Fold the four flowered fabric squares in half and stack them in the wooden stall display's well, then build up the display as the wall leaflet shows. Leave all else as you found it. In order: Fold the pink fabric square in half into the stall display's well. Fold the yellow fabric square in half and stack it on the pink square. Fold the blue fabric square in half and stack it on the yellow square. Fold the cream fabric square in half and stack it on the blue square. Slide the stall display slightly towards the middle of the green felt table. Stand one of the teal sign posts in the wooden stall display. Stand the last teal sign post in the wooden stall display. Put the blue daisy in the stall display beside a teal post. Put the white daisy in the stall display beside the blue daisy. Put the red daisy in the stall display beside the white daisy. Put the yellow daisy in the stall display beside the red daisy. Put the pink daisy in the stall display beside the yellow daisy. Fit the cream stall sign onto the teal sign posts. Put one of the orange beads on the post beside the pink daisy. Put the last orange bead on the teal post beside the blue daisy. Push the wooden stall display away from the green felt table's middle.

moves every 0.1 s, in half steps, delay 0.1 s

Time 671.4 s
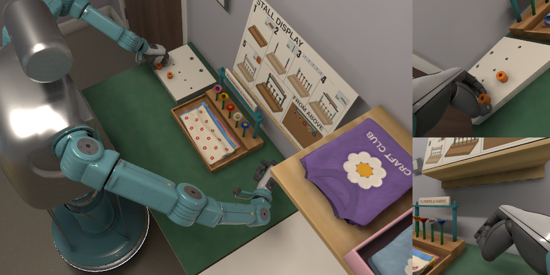C559 R555821414487555582576452544000t521544580i518547624m506544575e489766354 L455837540500600500414500448023t515473624i521435625m504434625e371756548

Lt500496500i500505500m500504500
Li500505500m500504500
Lt499500500i500501500m501500500
Lt500496499i500503499m500500499
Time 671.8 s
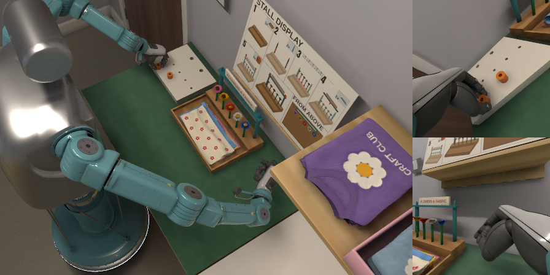C559 R555821414487555582576452544000t521544580i518547624m506544575e489766354 L455837540500600500414500448017t516471625i521440626m504438625e371756548

Lt500491498i500505498m500501499
Lt501490497m500503499
Li499505498m500504499
Lt501492498m500505499
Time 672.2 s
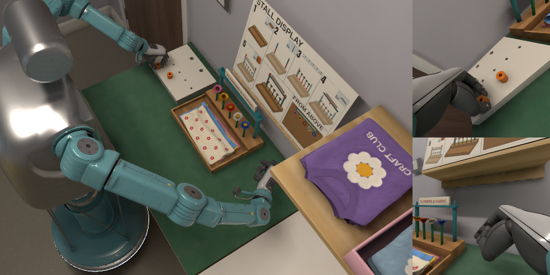C559 R555821414487555582576452544000t521544580i518547624m506544575e489766354 L455838540500600500414500448015t515469624i521442625m504437625e371756548

hold
hold
Li500505499
hold
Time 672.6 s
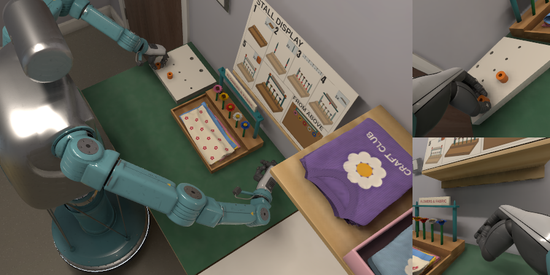C559 R555821414487555582576452544000t521544580i518547624m506544575e489766354 L455837540500600500414500448014t516469624i521442625m504438625e371756548

hold
hold
Lt500495499i500502499m500502499
Lt500499500i500501500m500501500
Lt500501500i500499500m500499500
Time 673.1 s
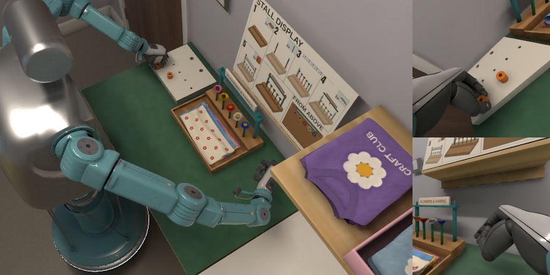C559 R555821414487555582576452544000t521544580i518547624m506544575e489766354 L455837540500600500414500448014t516469624i521442625m503438625e371756548

Lt500501500i500498500m500498500
Lt500502500i500497500m500497500
Lt500502500i500497500m500497500
Lt500505500i500492500m500495500
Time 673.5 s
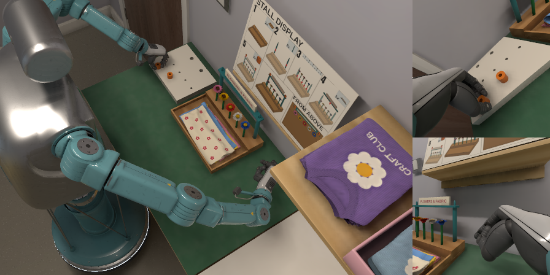C559 R555821414487555582576452544000t521544580i518547624m506544575e489766354 L455837540500600500414500448018t515471624i521440625m503436625e371756548

Lt500503500
Lm501498500
hold
hold
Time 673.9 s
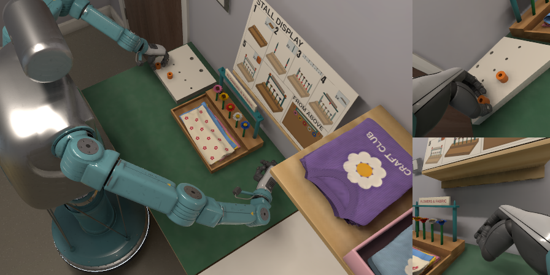C559 R555821414487555582576452544000t521544580i518547624m506544575e489766354 L455838540500600500414500448027t515475624i521433625m503432625e371756548

hold
L498500502
L497500505
L495498505
L495498505
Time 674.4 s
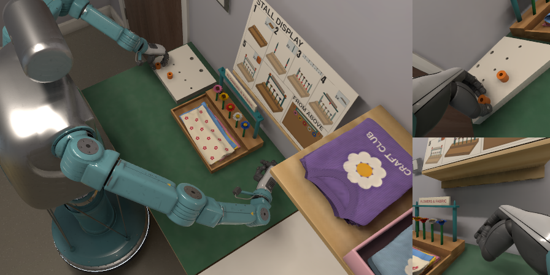C559 R555821414487555582576452544000t521544580i518547624m506544575e489766354 L455837540500600500414500448028t515475624i521432625m504432625e371756548

L497500505
hold
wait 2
Lt500494500i500505500m500505500
hold
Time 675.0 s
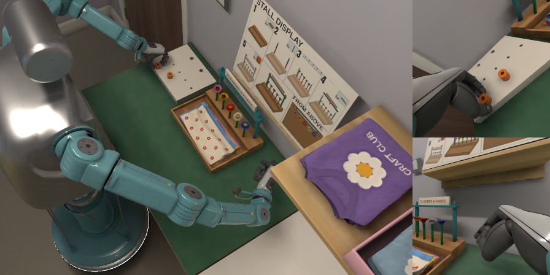C559 R555821414487555582576452544000t521544580i518547624m506544575e489766354 L454837541500600500414500448028t515475624i521432625m504432625e370756548

Li500505500m500505500
Lt500496499i500503499m500502499
Lt500492498i500505499m500502499
hold
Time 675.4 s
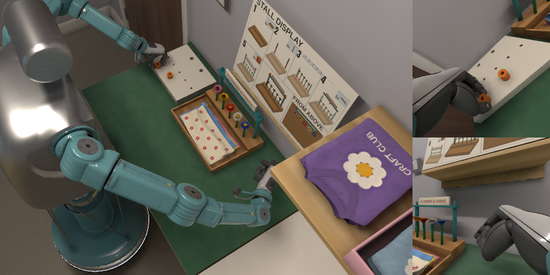C559 R555821414487555582576452544000t521544580i518547624m506544575e489766354 L454837541500600500414500448018t515470625i521437625m504436626e370756548

Lt501492498m500503499
Lt501492498i499505498m500504499
hold
hold
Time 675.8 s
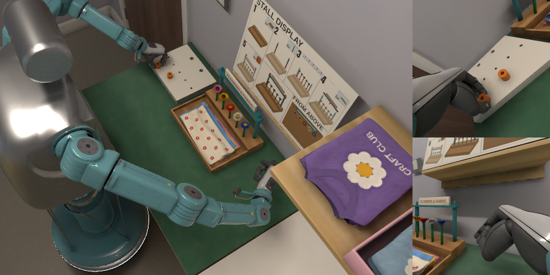C559 R555821414487555582576452544000t521544580i518547624m506544575e489766354 L454837541500600500414500448016t515468624i521438625m504436625e370756548

hold
hold
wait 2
L500492500
L500486500
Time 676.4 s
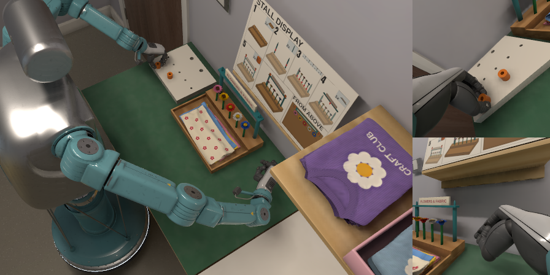C559 R555821414487555582576452544000t521544580i518547624m506544575e489766354 L454837541500600500414500448016t515468624i521438625m504437625e370756548

L500476500
L500470500e497480505
L500462500e497476507
L502456500t500491498
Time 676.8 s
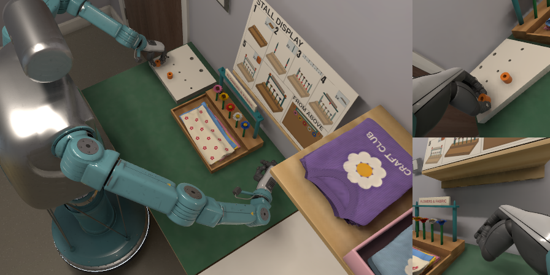C559 R555821414487555582576452544000t521544580i518547624m506544575e489766354 L454834541500600500414500448016t515468624i521438625m504437625e369754549

L509450496
L519440493
L528436489t501492498
L538432483t501493498i500504499
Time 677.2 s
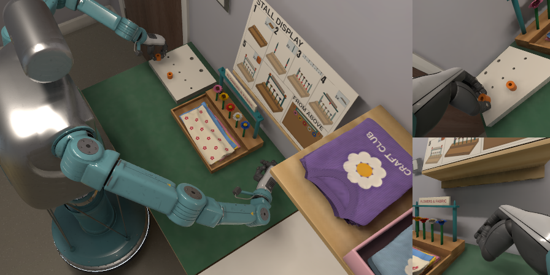C559 R555821414487556582576452544000t521544580i518547624m506544575e489766354 L456822540500600500414500448016t515468624i521438625m504437625e369749550

L543438480t501494498i500503499m500503499
L545444478500502502500t500494498e544472494
L548450473
L553450468500504500500t500493498i500504499
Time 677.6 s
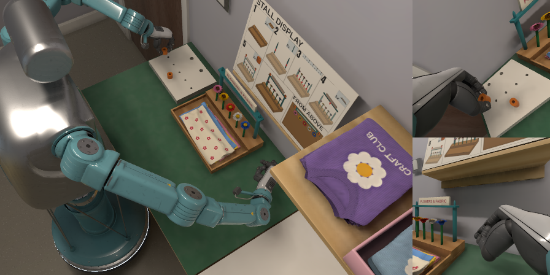C559 R555821414487556582576452544000t521544580i518547624m506544575e489766354 L464809536500600500414500449016t515468624i521438625m504437625e376744550

L556452464t500490498i500505499m500504499
L560454461500504500500t501490497i500506498m500504498
L564458458500504500500
L567462456500504498500t501492498i499505499e567480468
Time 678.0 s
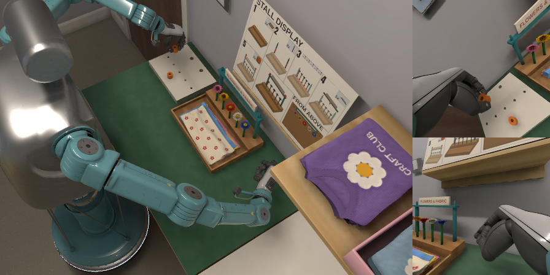C559 R555821414487556582576452544000t521544580i518547624m506544575e489766354 L476799529499600500413499451016t515468624i522438625m504437625e388740546

L567468456500504498500i499504499
L567474456500504500500t500490498i499505499
L566484458500504500500
L566492462t500491498
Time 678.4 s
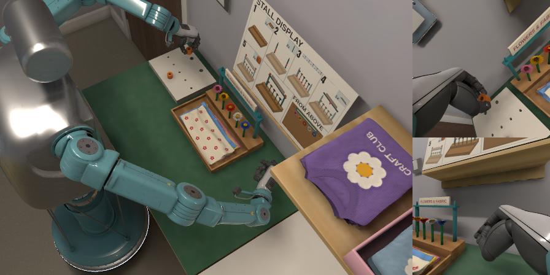C559 R554821414487555582576452544000t521544580i518547624m506544575e489766354 L490792520500600499412499453016t515468624i521438625m504437625e402737539

L563496466502504498500t500493498i500504499m501503499
L560500469t500495498i500503499m501502499
L554500472t500497499i500502500m501502500
L550500475500502500500t500497499i500501500
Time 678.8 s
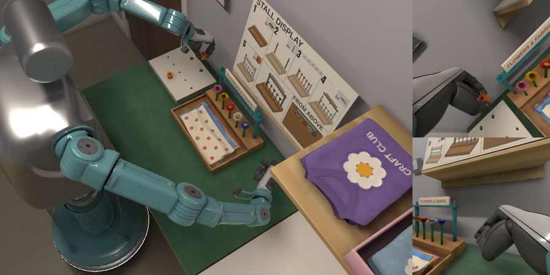C559 R555821414487556582576452544000t521544580i518547624m506544575e489766354 L502791513500600500410500455016t515468625i521438625m504437625e414737529

L547500477500504500500t500495498i500503499e537496455
L541500480t500495499m500503499
L536500483i500502499
L530504487t500493498i499503499
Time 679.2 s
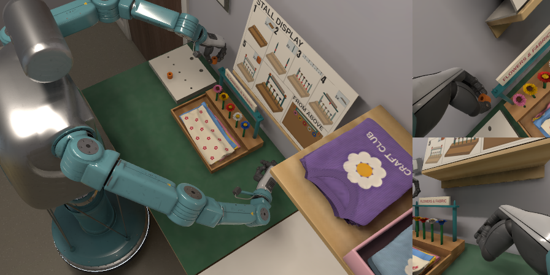C559 R555821414487556582576452544000t521544580i518547624m506544575e489766354 L514791507499600500410499457017t515469624i521438625m505436626e422737519

L525508490t501492498i499504499m500504499
L521508490
L515506491i500504499
L511506496t500493498
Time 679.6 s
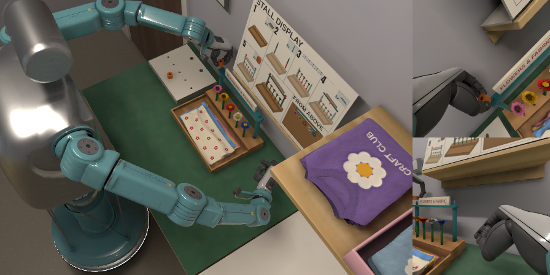C559 R555821414487556582576452544000t521544580i518547624m506544575e489766354 L519792505499600500410499457016t515468624i521438625m504437626e426739512

L506504499t500494498m500503498
Li500503499
Lt500495499
Lt500492498i500504499
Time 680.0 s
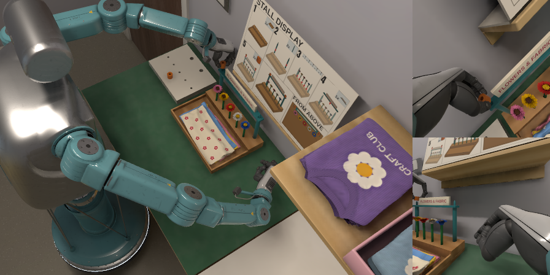C559 R555821414487556582576452544000t521544580i518547624m506544575e489766354 L521793504500600500410499457016t515468624i521438625m504437625e427739510

Lt500489497i499506498m500504498
Lm500504499
Lt501489497
hold
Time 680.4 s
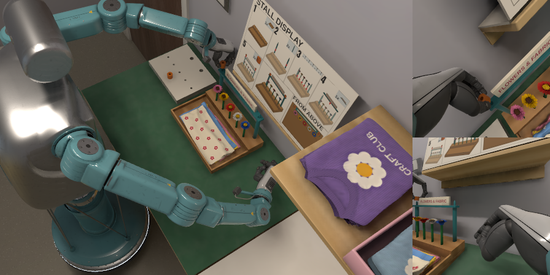C559 R555821414487555582576452544000t521544580i518547624m506544575e489766354 L521793504500600500410500457016t515468624i521438625m504437625e427739510

hold
hold
L500502498t501491498i500505499
L500504498
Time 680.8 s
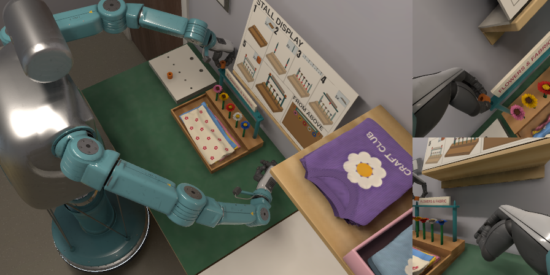C559 R555821414487555582576452544000t521544580i518547624m506544575e489766354 L521793504500600500410500457015t515468624i521438625m504437625e427739510

L500506500t501492498
L500506500t500493498i500504499
L500506500t500494498i500503499m501503499
L500506500t500495499i500502499
